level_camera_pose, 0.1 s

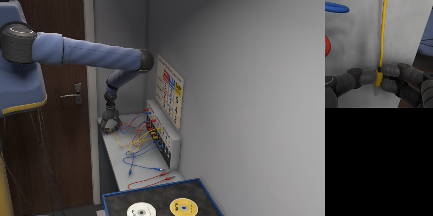R -278 1139 1874, -2 100 5, -90 1 -44, 5, tips 0 -15 158, 15 13 159, -15 13 160. Base. Camera 1144, 3 45 89, 100 -6 0
R431785718498600505410501456005t500500500i500500500m500500500 B500500500

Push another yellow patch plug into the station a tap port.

R431780718498600505410501456000t500507496i500495498m500493497
